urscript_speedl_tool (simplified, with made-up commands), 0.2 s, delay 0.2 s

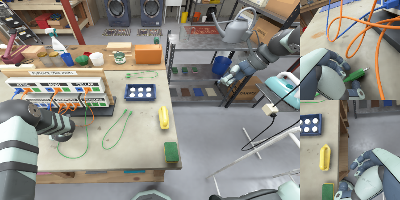R 269 325 372, -76 57 -31, 28 72 64, 20, tips 14 17 91, 14 62 92, 5 37 62, -8 34 55. L -512 674 343, -11 84 53, 98 1 20, 15, tips 14 -20 91, 14 -59 91, 6 -36 63, -8 -34 56. Base. Head -8 49. Camera 676, 0 75 66, 100 0 0

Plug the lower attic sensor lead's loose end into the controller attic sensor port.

right: speedl(in_tool([-0.002, -0.001, -0.001, 0.00, 0.00, 0.00]), a=5)
right: rq_move(192)
right: set_thumb([0.000, 0.000, 0.000])
right: set_index([0.000, 0.000, 0.000])
right: set_middle([0.000, 0.000, 0.000])
right: set_ring([0.000, 0.000, 0.000])
left: speedl(in_tool([-0.005, 0.000, 0.007, 0.00, 0.00, 0.00]), a=5)
left: rq_move(207)
left: set_thumb([0.000, 0.000, 0.000])
left: set_index([0.000, 0.000, 0.000])
left: set_middle([0.000, 0.000, 0.000])
left: set_ring([0.000, 0.000, 0.000])
set_base([0.000, 0.000, 0.00])
set_head([0.00, 0.00])
